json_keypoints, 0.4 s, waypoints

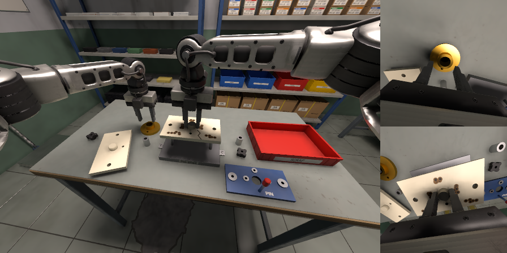R 453 3 136, 0 0 -100, -15 -99 0, 28. L 571 204 66, 0 0 -100, -6 -100 0, 50. Base. Head 1 40. Camera 125 2 399, 76 2 -64, 2 -100 0
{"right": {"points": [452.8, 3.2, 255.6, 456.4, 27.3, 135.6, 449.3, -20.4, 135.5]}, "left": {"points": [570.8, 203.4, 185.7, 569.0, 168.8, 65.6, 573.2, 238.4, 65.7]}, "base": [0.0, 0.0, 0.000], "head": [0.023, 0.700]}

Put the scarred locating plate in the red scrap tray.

{"right": {"points": [458.1, -62.0, 262.2, 459.7, -51.9, 142.2, 456.9, -71.7, 142.2]}, "left": {"points": [522.2, 236.9, 218.1, 542.3, 208.7, 98.1, 502.6, 266.0, 98.2]}, "base": [-0.1, 0.0, 0.000]}
